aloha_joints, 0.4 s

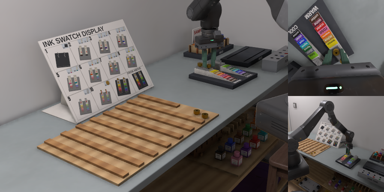R joints 0 58 72 0 50 -168, 642 -61 66, 0 0 -100, 20 98 0, 27. Torso joints 466. Base. Camera -626 911 566, 82 -43 -37, -48 -88 -4
[-0.006, 1.005, 1.262, 0.002, 0.875, -2.937, 0.24, 0.466, 0.000, 0.000, 0.000]

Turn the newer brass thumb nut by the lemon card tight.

[-0.007, 1.003, 1.265, 0.002, 0.869, -2.882, 0.00, 0.466, 0.000, 0.000, 0.000]
